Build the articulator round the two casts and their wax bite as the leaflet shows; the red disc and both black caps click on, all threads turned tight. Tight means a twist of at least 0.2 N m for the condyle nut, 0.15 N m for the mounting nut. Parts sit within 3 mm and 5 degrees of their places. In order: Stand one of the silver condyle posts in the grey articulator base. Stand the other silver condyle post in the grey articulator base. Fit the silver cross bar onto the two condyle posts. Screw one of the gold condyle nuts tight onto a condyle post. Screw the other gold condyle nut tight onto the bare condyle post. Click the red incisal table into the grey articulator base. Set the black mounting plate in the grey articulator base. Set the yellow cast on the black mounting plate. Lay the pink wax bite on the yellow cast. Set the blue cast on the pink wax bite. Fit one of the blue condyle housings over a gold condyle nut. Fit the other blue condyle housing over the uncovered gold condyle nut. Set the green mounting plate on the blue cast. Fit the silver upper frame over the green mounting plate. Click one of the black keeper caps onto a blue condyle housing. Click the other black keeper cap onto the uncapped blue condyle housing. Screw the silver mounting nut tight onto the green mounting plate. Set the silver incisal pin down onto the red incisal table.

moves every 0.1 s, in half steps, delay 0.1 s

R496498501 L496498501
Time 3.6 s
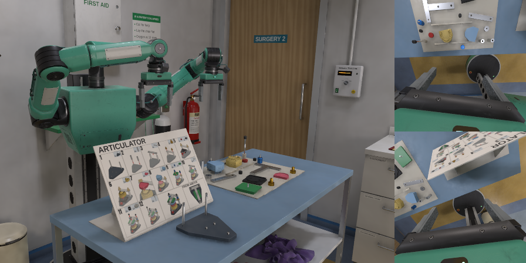C512 R459547592499600500421500438110e375506556 L515550683500600500421500438110e489516771

R496494501 L496494501
R496482501e503486501 L496482499e503484497
R496468499e502470499 L497468499e503468497
R496456499e503460501 L496456501e501458497
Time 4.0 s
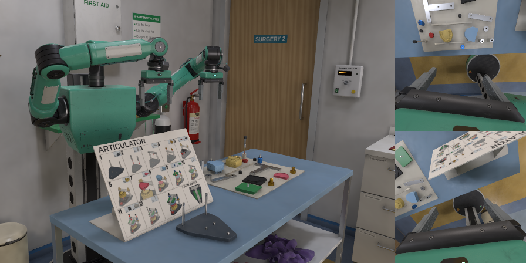C512 R459544592499600500421500438110e375505556 L515548683500600500421500438110e489514771

R496448499e503458503 L496446501e499454496
R498450501e505460502 L496450501e501456496
R498458501e504462501 L496458501e503460497
R498460501e504462501 L498458501e503460497
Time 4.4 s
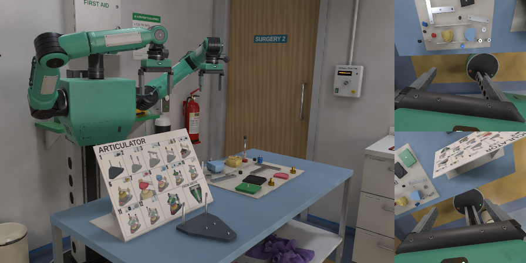C512 R459534592499600500421500438110e375496556 L515537683500600500421500438110e489505770

R496460501e502462499 L497458499e501458497
R494458500e502462499 L496458499e501458497
R496458499e502462499 L494460502e502460499
R496460501e504462501 L496458501e504462499
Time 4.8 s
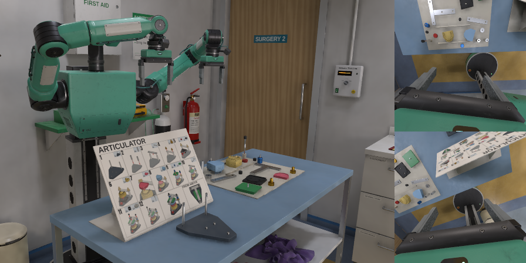C512 R459525592499600500421500438110e375487556 L515528683500600500421500438110e489496770

R496462501e504462501 L498462501e504462499
R496470501e503466497 L498472501e504466501
Re503480497 L496484499
R497496499 L496494499
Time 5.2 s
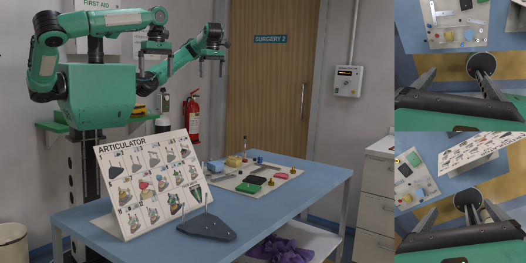C512 R459518592499600500421500438110e375478556 L515521683500600500422500438110e489487771

R497498499
hold
hold
R494496502500546500500
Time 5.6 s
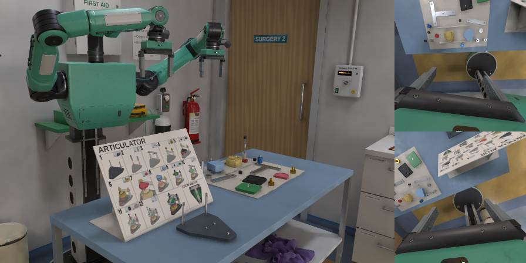C512 R459518592499600500421500438110e375478556 L515522683500600500421500438110e489487771

R496498501500592500500
R496498501499606498500e489466523
R496498499499606498500
R496496499500606500500e489464527
